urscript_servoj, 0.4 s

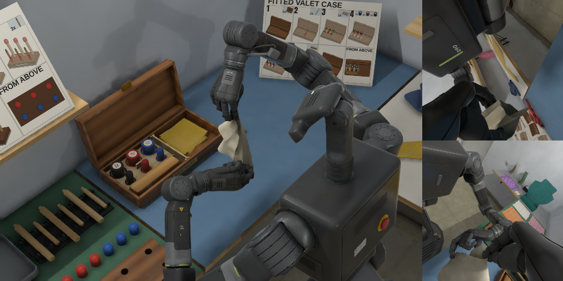R joints 101 21 -51 89 119 -99 -28, 387 -24 352, 0 0 -100, -34 94 0, 0, tips 14 48 124, 26 47 125, 7 51 128, -10 43 56, -22 41 51. L joints 38 29 -28 118 -67 74 52, 358 -10 176, 33 -91 -24, 94 34 0, 37, tips 15 -20 125, 23 -72 126, 6 -71 126, -10 -40 66, -22 -39 60. Torso joints 230. Base. Camera -484 926 1496, 51 -51 -69, -73 -68 -5
servoj([1.7707, 0.3748, -0.8978, 1.5603, 2.0690, -1.7296, -0.4897]) # right
rq_move(255) # right
set_thumb([0.014, 0.048, 0.124]) # right
set_index([0.026, 0.047, 0.125]) # right
set_middle([0.007, 0.051, 0.128]) # right
set_ring([-0.010, 0.043, 0.056]) # right
set_little([-0.022, 0.041, 0.051]) # right
servoj([0.6673, 0.5059, -0.4920, 2.0531, -1.1750, 1.2950, 0.8990]) # left
rq_move(158) # left
set_thumb([0.015, -0.020, 0.125]) # left
set_index([0.023, -0.072, 0.126]) # left
set_middle([0.006, -0.071, 0.126]) # left
set_ring([-0.010, -0.040, 0.066]) # left
set_little([-0.022, -0.039, 0.060]) # left
set_torso([0.230])
set_base([0.000, 0.000, 0.0000])

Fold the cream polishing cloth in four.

set_thumb([0.019, 0.075, 0.110]) # right
set_index([0.019, 0.034, 0.119]) # right
set_middle([0.004, 0.033, 0.117]) # right
set_ring([-0.010, 0.044, 0.056]) # right
set_little([-0.021, 0.041, 0.052]) # right
rq_move(202) # left
set_thumb([0.015, -0.027, 0.125]) # left
set_index([0.023, -0.061, 0.126]) # left
set_middle([0.006, -0.061, 0.126]) # left
set_little([-0.021, -0.039, 0.060]) # left
